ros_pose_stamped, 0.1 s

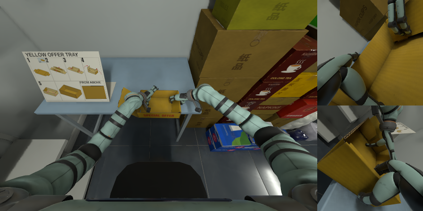R 524 -112 827, 23 10 -97, 24 96 15, 39, tips 13 17 104, 17 67 105, 4 71 105. L 568 42 820, 29 -17 -94, -82 46 -34, 81, tips 13 31 89, 18 -110 89, 3 -111 91. Base. Head 0 49. Camera 127 0 1371, 57 0 -82, 0 -100 0
right_pose: {position: {x: 0.5238, y: -0.1117, z: 0.8270}, orientation: {x: 0.131, y: 0.984, z: 0.063, w: 0.108}}
right_gripper: {position: 0.0390}
right_thumb: {thumb_x: 0.0130, thumb_y: 0.0173, thumb_z: 0.1038}
right_index: {index_x: 0.0174, index_y: 0.0672, index_z: 0.1054}
right_middle: {middle_x: 0.0036, middle_y: 0.0706, middle_z: 0.1052}
left_pose: {position: {x: 0.5681, y: 0.0417, z: 0.8199}, orientation: {x: -0.496, y: 0.851, z: -0.147, w: 0.086}}
left_gripper: {position: 0.0806}
left_thumb: {thumb_x: 0.0130, thumb_y: 0.0313, thumb_z: 0.0887}
left_index: {index_x: 0.0181, index_y: -0.1103, index_z: 0.0894}
left_middle: {middle_x: 0.0034, middle_y: -0.1108, middle_z: 0.0911}
base: {forward: 0.0000, left: 0.0000, turn_left: 0.000}
head: {pan: 0.002, tilt: 0.850}

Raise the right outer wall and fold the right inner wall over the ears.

right_pose: {position: {x: 0.5236, y: -0.1129, z: 0.8247}, orientation: {x: 0.118, y: 0.985, z: 0.050, w: 0.113}}
right_gripper: {position: 0.0286}
right_thumb: {thumb_x: 0.0129, thumb_y: 0.0233, thumb_z: 0.1028}
right_index: {index_x: 0.0174, index_y: 0.0596, index_z: 0.1044}
right_middle: {middle_x: 0.0036, middle_y: 0.0666, middle_z: 0.1042}
left_pose: {position: {x: 0.5683, y: 0.0413, z: 0.8127}, orientation: {x: -0.498, y: 0.848, z: -0.158, w: 0.091}}
left_thumb: {thumb_x: 0.0159, thumb_y: 0.0293, thumb_z: 0.0915}
left_index: {index_x: 0.0171, index_y: -0.1093, index_z: 0.0904}
left_middle: {middle_x: 0.0034, middle_y: -0.1107, middle_z: 0.0912}
